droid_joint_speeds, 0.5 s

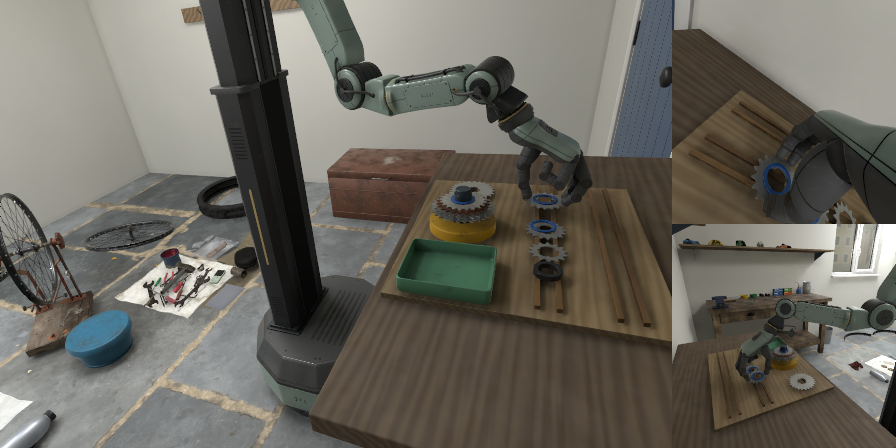R joints 24 20 81 12 -66 -20, 675 -205 908, 0 1 -100, 99 -10 0, 53, tips 20 20 149, 31 91 150, 8 92 150, -14 52 68. Torso joints 766. Base. Camera 598 -1046 1298, -38 79 -48, 92 37 -12

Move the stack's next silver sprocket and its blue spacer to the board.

[0.00, 0.01, -0.09, 0.01, 0.07, -0.02, 0.67, 0.000, 0.000, 0.000, 0.000, 0.000, 0.000, 0.000, 0.000, 0.000, 0.000, 0.000, 0.000, 0.000, 0.000, 0.000, 0.000]
